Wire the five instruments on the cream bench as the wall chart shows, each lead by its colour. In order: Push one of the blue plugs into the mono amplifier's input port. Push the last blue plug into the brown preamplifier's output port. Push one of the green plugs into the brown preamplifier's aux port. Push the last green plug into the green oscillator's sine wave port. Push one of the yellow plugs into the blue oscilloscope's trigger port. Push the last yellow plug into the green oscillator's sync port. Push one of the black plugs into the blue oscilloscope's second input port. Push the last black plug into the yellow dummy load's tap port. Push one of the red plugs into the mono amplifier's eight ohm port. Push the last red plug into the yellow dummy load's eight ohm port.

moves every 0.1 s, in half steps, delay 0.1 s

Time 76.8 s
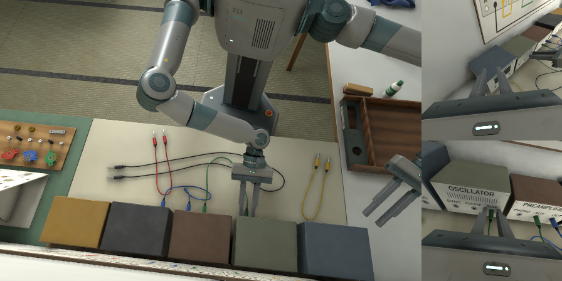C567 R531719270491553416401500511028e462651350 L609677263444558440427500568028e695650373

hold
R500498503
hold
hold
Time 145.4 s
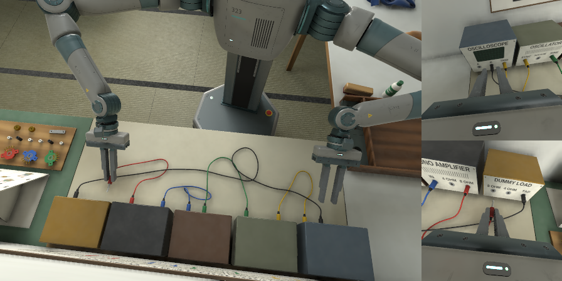C567 R413720302492569428401500511013e383638419 L594705280491557419401500511028e681645351

hold
R501498502
R501500502
hold
R501500502
R501498502
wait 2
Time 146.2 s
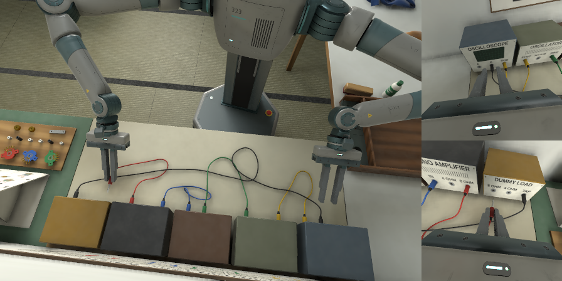C567 R413721302492569428401500511013e383638419 L594705280491557419401500511028e681645351

R500496479500498500500
R500494457
R501494452
R500496460
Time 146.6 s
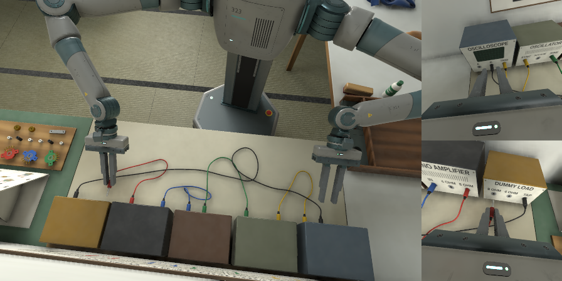C567 R413720296493570429400500510013e385637414 L594705280491557419401500511028e681645351

R497496469
R496496471
R497496469497500500500
R497496466
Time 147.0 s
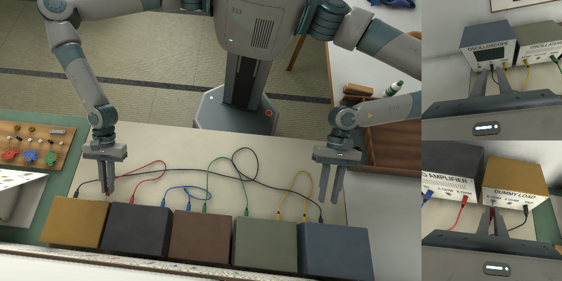C567 R413720290493569428400500510013e388637409 L594705280491557419401500511028e681645351

R497496466496500501500
R497496466494500500500
R497496466
R495496464
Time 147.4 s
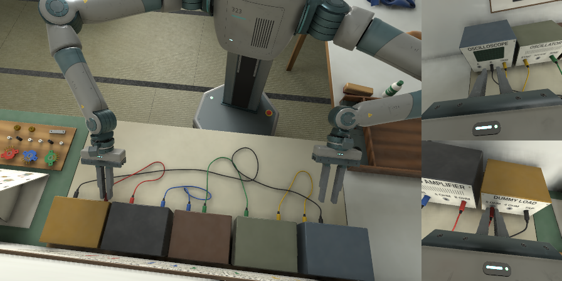C567 R412720285493569428400501510013e389637406 L594705280491557418401500511028e681645351

R498496473
hold
R499496493498500501500e500510497
R501496504500500500515e494514508
